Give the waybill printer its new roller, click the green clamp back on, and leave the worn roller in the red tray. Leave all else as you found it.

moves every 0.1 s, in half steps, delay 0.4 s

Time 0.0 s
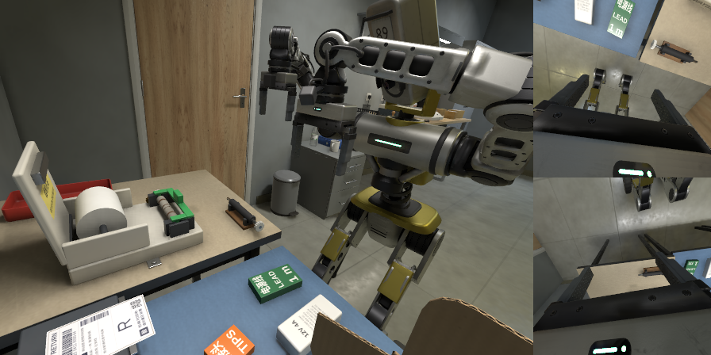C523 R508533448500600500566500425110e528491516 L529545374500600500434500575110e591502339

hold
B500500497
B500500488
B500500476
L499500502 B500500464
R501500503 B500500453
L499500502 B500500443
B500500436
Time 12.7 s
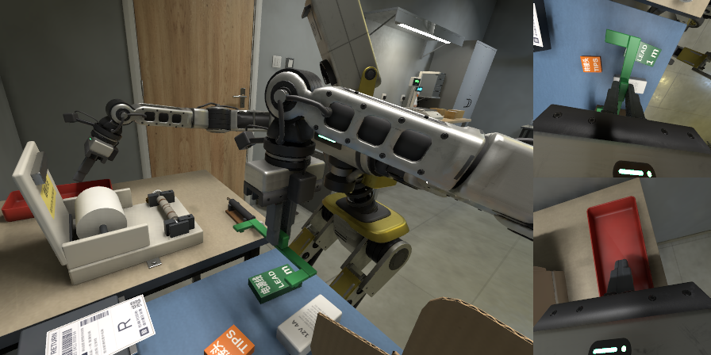C523 R377579403453582467442499581000e460541464 L508563331500600500581500559013e572525300

R614482462499422497500
R615486464499420497500
R612488465501418498500
R613488468500416500500
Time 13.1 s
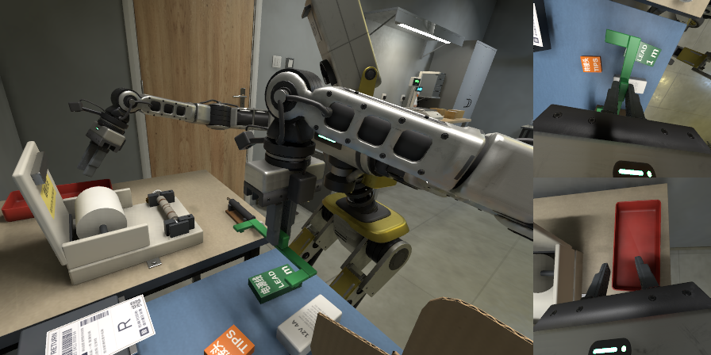C523 R390570398467582454418499558044e459540473 L508563331500600500581500559013e572525300

R617490468498418499500
R616498470501422498500
R611514471501428498500
R584542479501446498500
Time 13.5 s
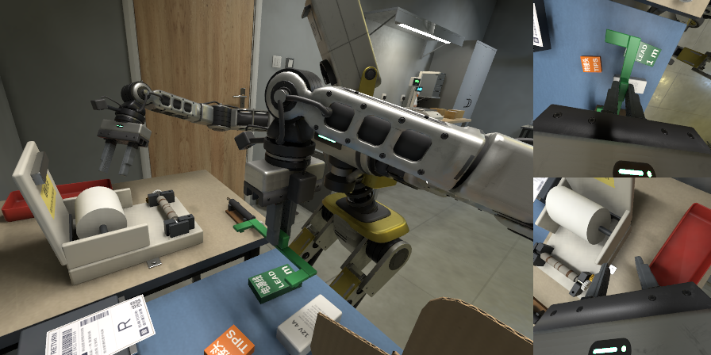C523 R414567390498583444400500502044e459542474 L508563331500600500580500559013e572525300

R549568490501464498500
R521568495500482500500
R505552498
R499528502
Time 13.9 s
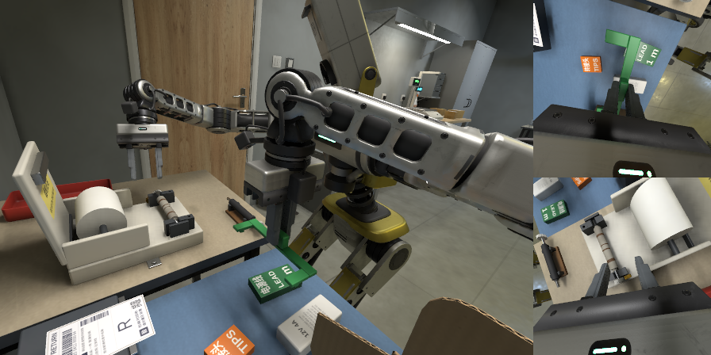C523 R438568384528583451414500450044e460545468 L509563331500600500581500559013e572525300

hold
hold
hold
R500500500500500500460
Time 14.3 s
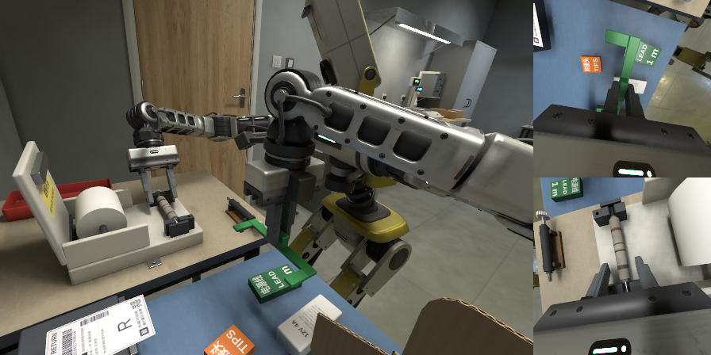C523 R442581383534583455420500440044e460551468 L508563331500600500581500559013e572525300

R500500500500500500460
R500500500501500498476
hold
R500500500500500500500
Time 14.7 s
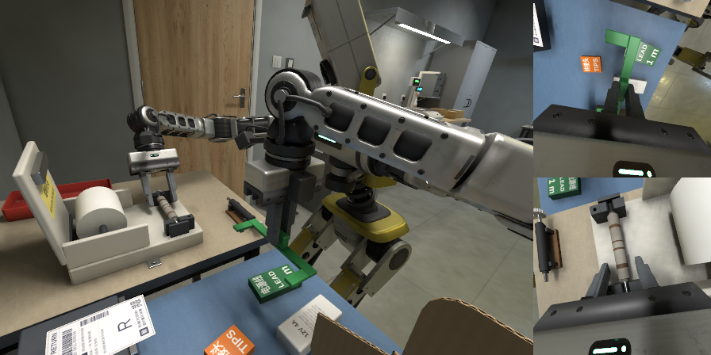C523 R442581383534583455420500440024e460551468 L508563331500600500581500559013e572525300

hold
hold
R500476500
R496454503500502500500
R479444525505516496500
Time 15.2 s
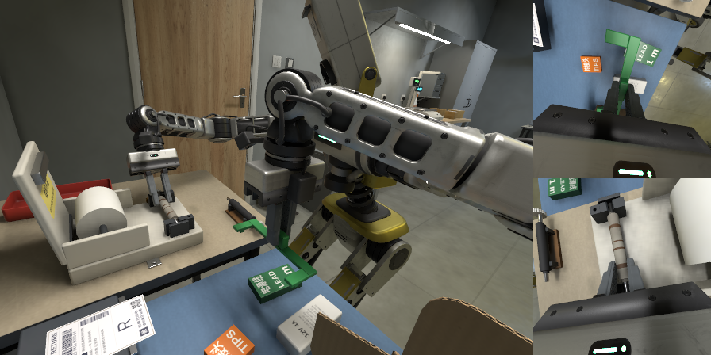C523 R442581383534583455420500440019e460551468 L508563331500600500581500559013e572525300

R458450552509532491500
R440462577510544490500 L499500502
R431474590512552491500
R420480589511560492500
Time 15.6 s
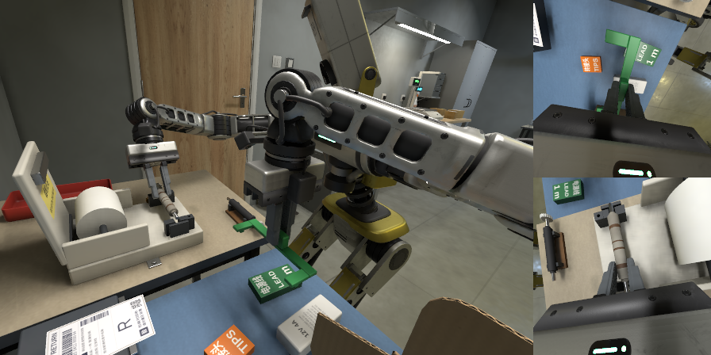C523 R440574385533583455417502444019e460547469 L509563331500600500580500559013e572525300

R410480574507568495500
R395494539506574501500
R380512503506578506500
R374524482504582509500
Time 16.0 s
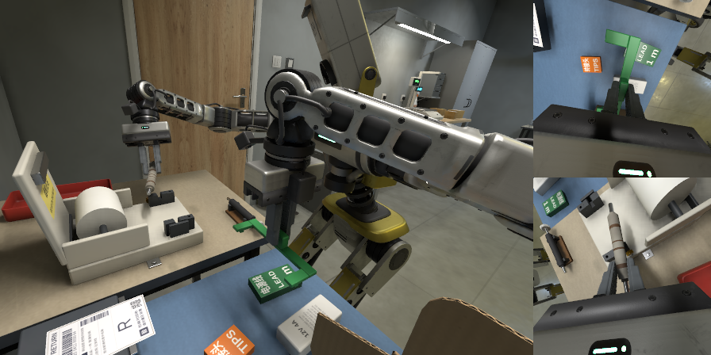C523 R423567405518585451402512486019e460543481 L508563331500600500581500559013e572525300

R375530475504584514500
R378528477499582518500
R388530480496576520500
R419538486496554516500
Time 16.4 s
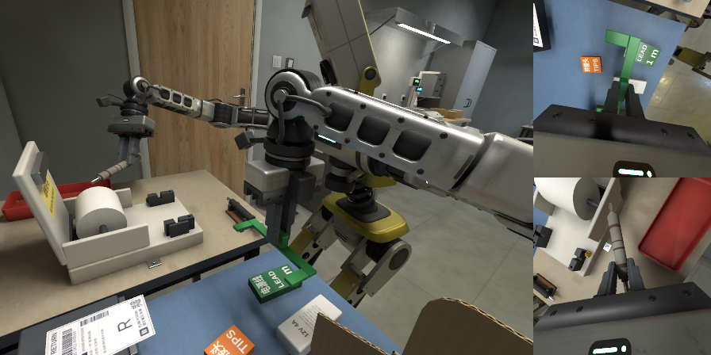C523 R401569407490587452407510536019e460540479 L508563331500600500580500559013e572525300

R451544489499530511500
R479530493499512506500
R496512495
hold
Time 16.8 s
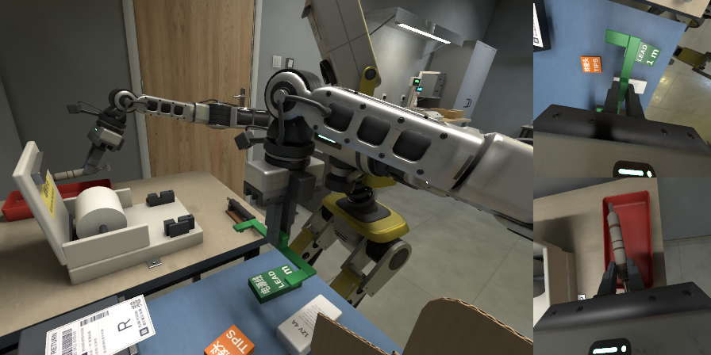C523 R379576403458584465438502578019e460539465 L508563331500600500581500559013e572525300

R500500500500500500500
hold
hold
R504524497502500501500
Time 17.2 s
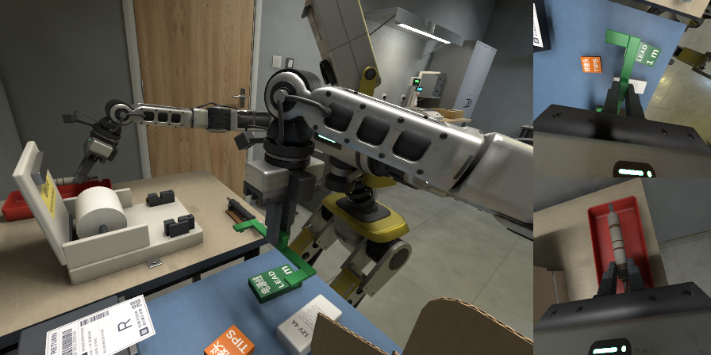C523 R376580403454582467442500582019e460541462 L508563331500600500581500559013e572525300

R506550497
R506556497
R505542498
R504524497
R501508498
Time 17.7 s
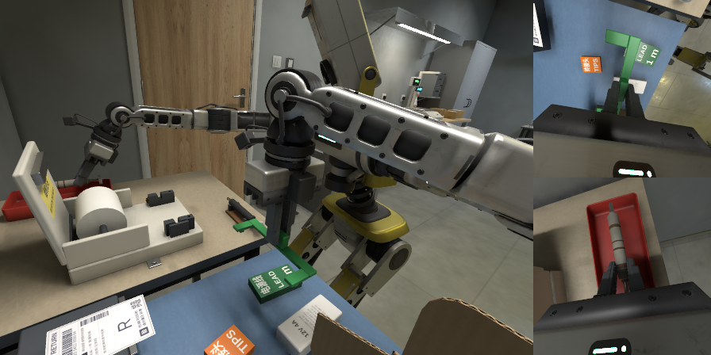C523 R377585402454583468442500582019e460544463 L508563331500600500580500559013e572525300

hold
hold
R500500500500500500526
hold
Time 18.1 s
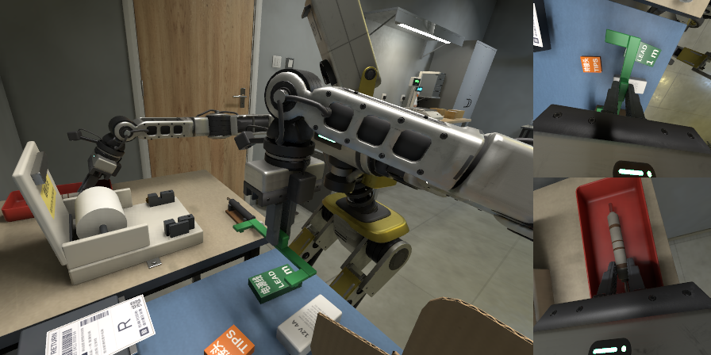C523 R377591402454583468442500582019e460547463 L508563331500600500580500559013e572525300

hold
hold
R500496500
R500472500
R502442501
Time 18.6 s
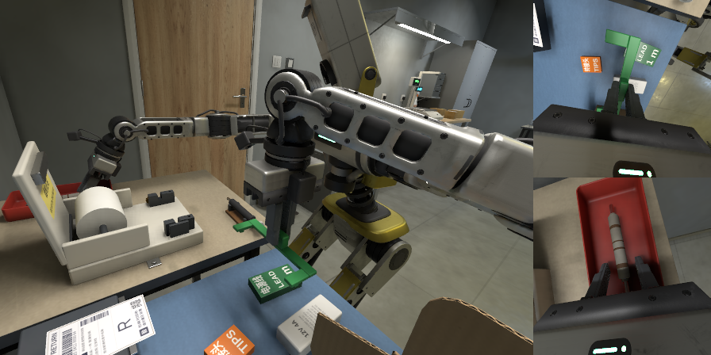C523 R377591402454583468442500582045e460547463 L508563331500600500581500559013e572525300

R513412498501494498500
R530404496503486495500
R566418492507476492500
R598444492510466490500
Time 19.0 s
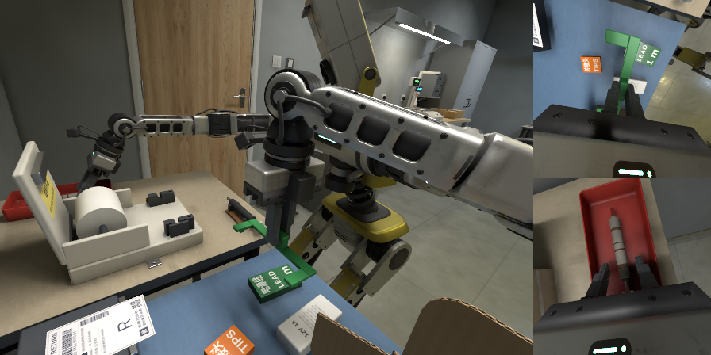C523 R378585402454582468442500582045e460544464 L508563331500600500581500559013e572525300

R619470490513458489500
R627490487514452487500
R632502487516448488500
R633506490519446490500
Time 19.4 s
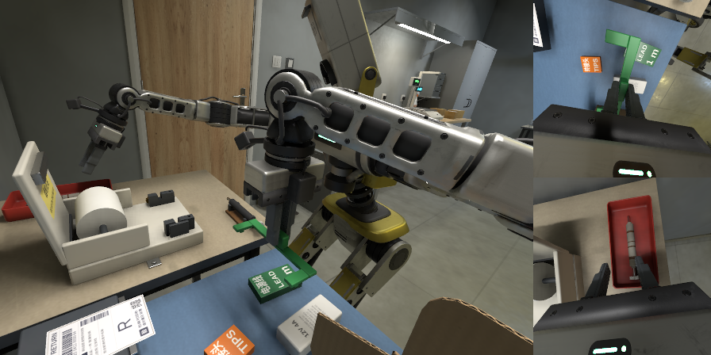C523 R394567400466587464427499568045e460536470 L508563331500600500581500559013e572525300

R632506492521442491500
R630506491523440492500
R630506491522440494500
R630506491523442494500
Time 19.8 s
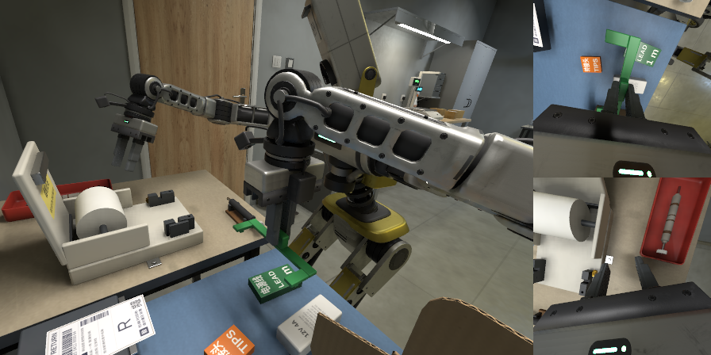C523 R418566398483592465409498541045e460536478 L508563331500600500581500559013e572525300

R629506493523442499500
R627504492522444501500
R626504493520448502500
R625504492518452505500e505472453
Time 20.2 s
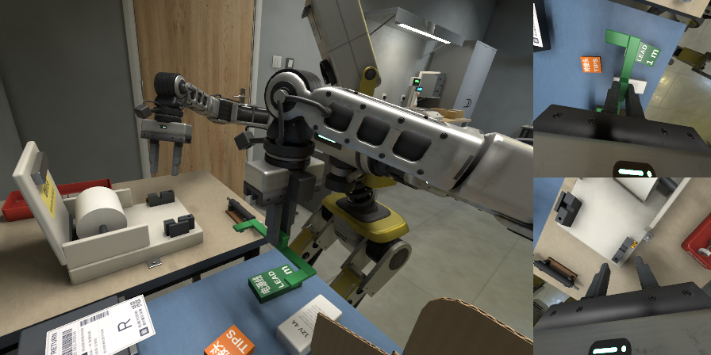C523 R445567396499597477400499498045e460536476 L508563331500600500580500559013e572525300

R620512492515458506500e508464452
R611520492513464505500e509474450
R578540494510474503500
R540554497506484501500
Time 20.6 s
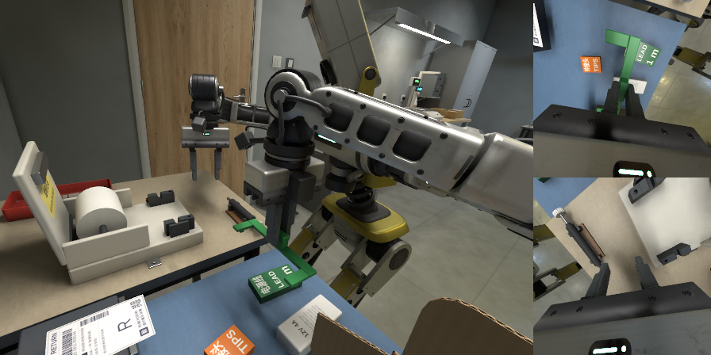C523 R472568395502600493408499460045e460532468 L508563331500600500581500559013e572525300

R514540499503492499500
R504516500
hold
hold
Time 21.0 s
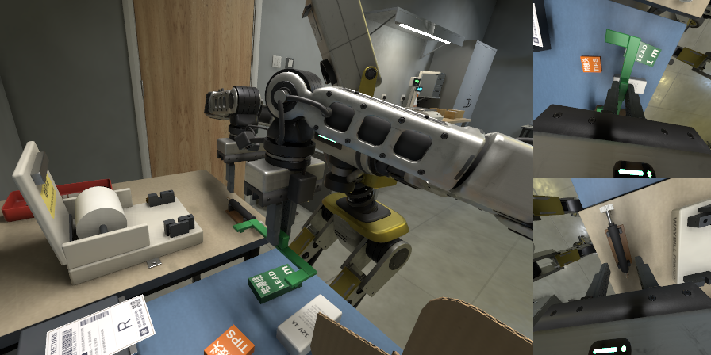C523 R489577394500600501419500442045e461531459 L508563331500600500581500559013e572525300

R498526499
R496552500497502501500
R496560503
R497550501
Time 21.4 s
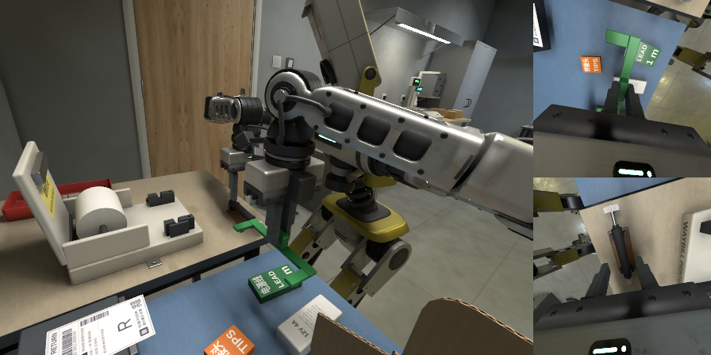C523 R490578394500600501419500441045e461532459 L508563331500600500581500559013e572525300

R500530500
hold
hold
hold
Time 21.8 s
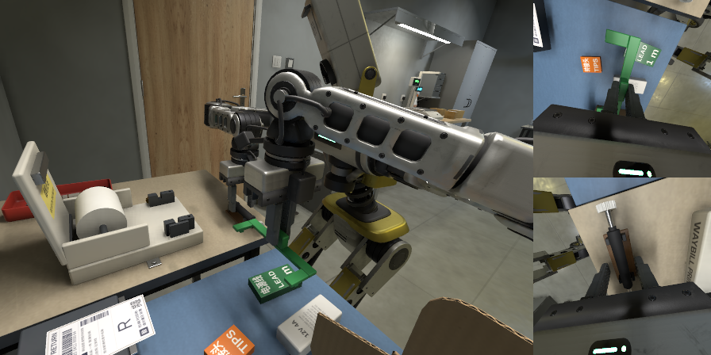C523 R489589394500600500419500442045e461538460 L508563331500600500581500559013e572525300

R498500499500500500460
R498500499500500500460
R500500500500500500460
hold
R500484500
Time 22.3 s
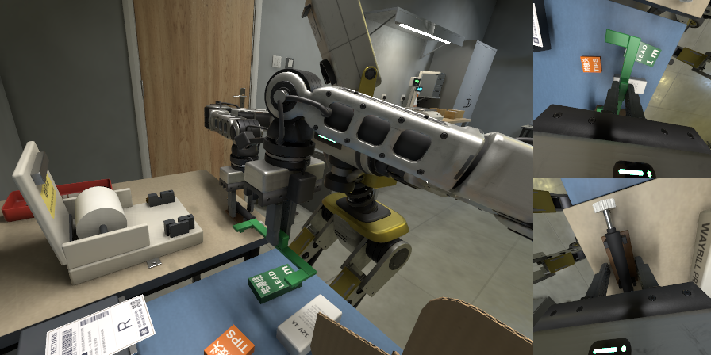C523 R489590394500600500419499442024e461539460 L508563331500600500581500559013e572525300

R500458500501498498500
R496436498501514498500
R490426497500546500500
R479432493500572500500
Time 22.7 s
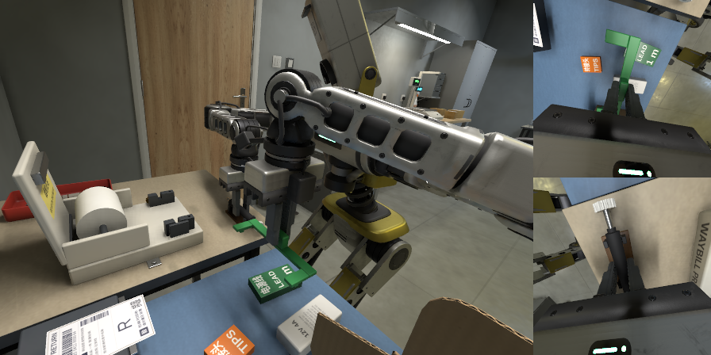C523 R489589394500600500419500442019e461538460 L508563331500600500581500559013e572525300

R468448487500586500500
R461466484500590500500
R457478483500592500500
R457486483500592500500
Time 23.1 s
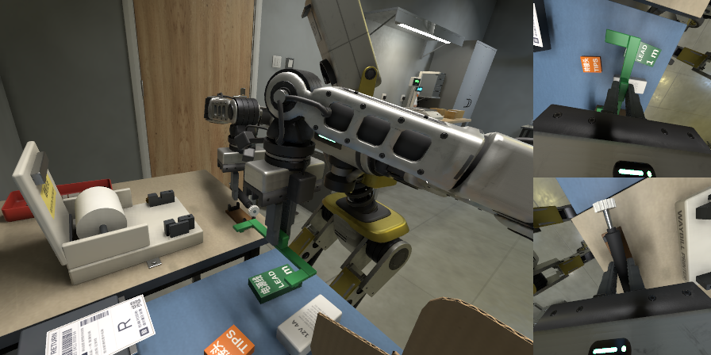C523 R487575393500600500405500468019e461531460 L508563331500600500581500559013e572525300

R459490483500592500500
R461494484499592502500
R458498484499592502500
R458500484500592500500
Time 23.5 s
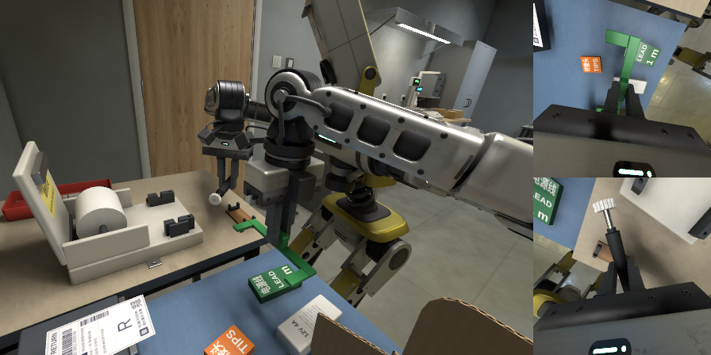C523 R478569390501600500406501535019e462526459 L508563331500600500581500559013e572525300

R459500483500590500500
R461500484500590500500
R458500484500592500500
R457500483500592500500
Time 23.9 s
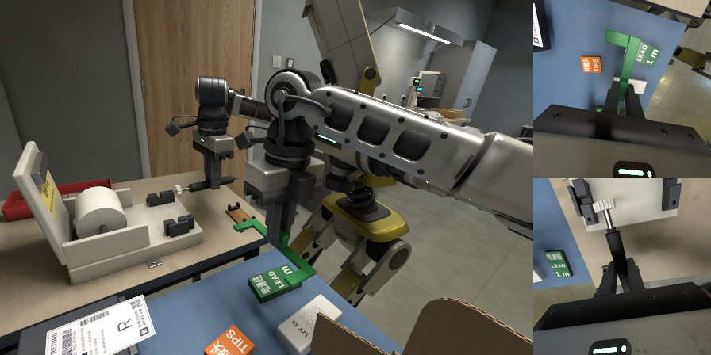C523 R469568386501600500450500586019e463525457 L508563331500600500581500559013e572525300

R453502481500592500500
R450504480499592502500
R446508478501592503500
R451520481500578500500
